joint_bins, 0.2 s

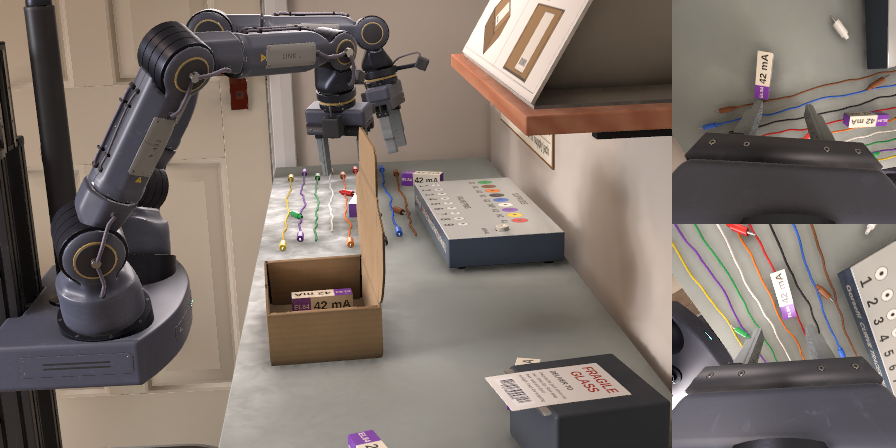R joints -19 33 20 75 -21 77 -28, 485 3 93, 7 19 -98, 93 -38 -1, 60. L joints -25 35 -33 61 2 77 -21, 591 216 94, 19 -6 -98, -31 -95 0, 60. Torso joints 289. Base. Camera 463 -1806 483, 0 97 -26, 100 -1 -5

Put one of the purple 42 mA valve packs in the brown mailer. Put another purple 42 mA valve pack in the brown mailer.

126 144 133 110 126 136 103 140 147 142 133 101 135 137 112 139 128 128 128 128
